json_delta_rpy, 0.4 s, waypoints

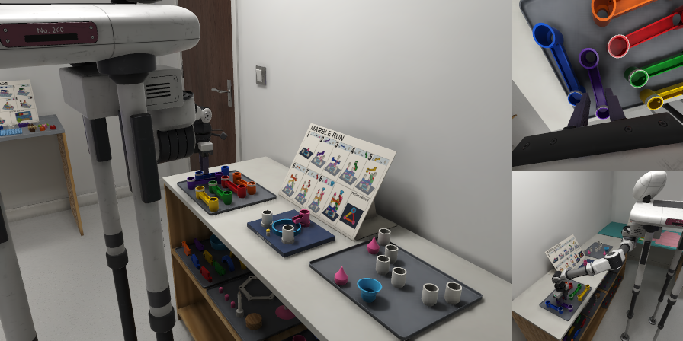R 589 494 77, 0 0 -100, -18 -98 0, 29. Base. Camera -147 -910 662, 54 76 -35, 81 -58 -2

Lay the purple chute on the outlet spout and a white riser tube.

{"arm": {"position": {"x": 2.2, "y": 0.0, "z": -50.6}, "rotation": {"roll": -0.1, "pitch": 0.0, "yaw": 0.1}}, "base": {"forward": -0.1, "left": 0.2, "turn_left": 0.0}}
